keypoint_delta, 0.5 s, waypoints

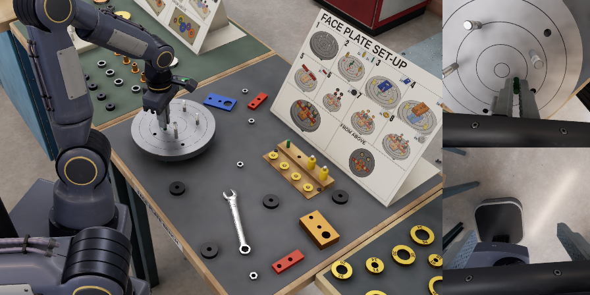R -143 736 330, 0 100 0, -36 0 -93, 110. L -163 961 1069, 0 100 0, -40 0 -92, 8. Base. Camera 1046, -1 70 71, 100 1 0

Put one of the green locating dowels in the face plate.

R501500501 L500498500494500486506500514 B500500500
